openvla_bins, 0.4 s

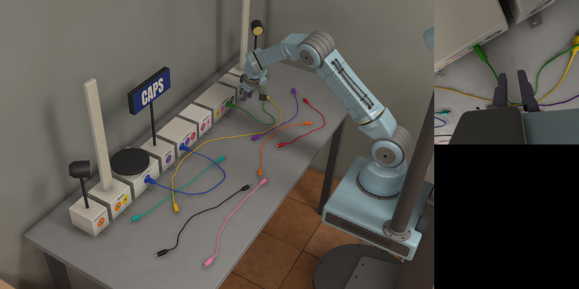R 117 -193 2119, -18 64 75, 73 -43 54, 18. Base. Camera 1286, 1 -77 -64

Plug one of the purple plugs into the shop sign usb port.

186 105 163 128 166 160 63 128 128 128
